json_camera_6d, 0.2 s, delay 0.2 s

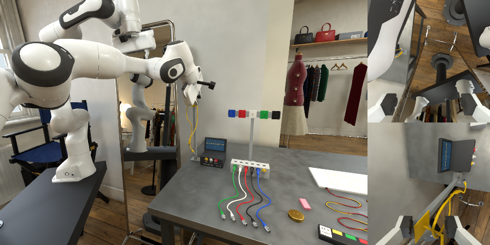R 69 -116 831, 36 71 60, -32 70 -64, 40. L -225 -301 796, 11 99 13, -97 8 23, 80. Camera 1264, -4 -97 -24
{"right": {"position": [0.069, -0.116, 0.831], "rotation": [0.879, -0.035, -0.475, -0.317, 0.701, -0.639], "gripper": 0.040}, "left": {"position": [-0.225, -0.301, 0.796], "rotation": [-0.212, 0.150, -0.966, -0.971, 0.081, 0.226], "gripper": 0.080}}

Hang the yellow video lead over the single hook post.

{"right": {"position": [0.066, -0.134, 0.805], "rotation": [0.879, -0.035, -0.475, -0.317, 0.701, -0.639], "gripper": 0.040}, "left": {"position": [-0.225, -0.301, 0.796], "rotation": [-0.212, 0.150, -0.966, -0.971, 0.081, 0.226], "gripper": 0.080}}
